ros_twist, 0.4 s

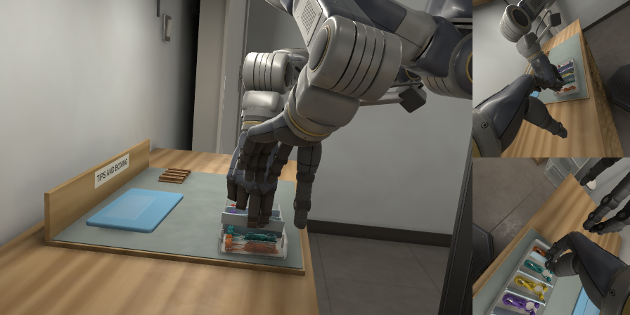R 384 267 67, 6 -34 -94, -4 94 -34, 0, tips 15 41 124, 23 54 125, 6 54 125, -10 42 56, -22 42 51. L 349 394 145, 8 -18 -98, -40 89 -20, 96, tips 15 12 123, 21 -106 124, 4 -106 125, -13 -107 122, -28 -104 102. Base. Camera 359 977 313, 9 -97 -21, -99 -11 8

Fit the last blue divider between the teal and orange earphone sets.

right_twist: {linear: {x: -0.003, y: 0.000, z: -0.003}, angular: {x: -0.01, y: 0.00, z: 0.01}}
right_gripper: {position: 0.000}
right_thumb: {thumb_x: -0.002, thumb_y: 0.003, thumb_z: -0.002}
right_index: {index_x: 0.000, index_y: 0.000, index_z: 0.000}
right_middle: {middle_x: 0.000, middle_y: 0.000, middle_z: 0.000}
right_ring: {ring_x: 0.001, ring_y: 0.004, ring_z: -0.002}
right_little: {little_x: 0.000, little_y: 0.000, little_z: 0.000}
left_twist: {linear: {x: 0.000, y: 0.000, z: 0.000}, angular: {x: 0.00, y: 0.00, z: 0.00}}
left_gripper: {position: 0.096}
left_thumb: {thumb_x: 0.000, thumb_y: 0.000, thumb_z: 0.000}
left_index: {index_x: 0.000, index_y: 0.000, index_z: 0.000}
left_middle: {middle_x: 0.000, middle_y: 0.000, middle_z: 0.000}
left_ring: {ring_x: 0.000, ring_y: 0.000, ring_z: 0.000}
left_little: {little_x: 0.000, little_y: 0.000, little_z: 0.000}
cmd_vel: {linear: {x: 0.000, y: 0.000}, angular: {z: 0.000}}
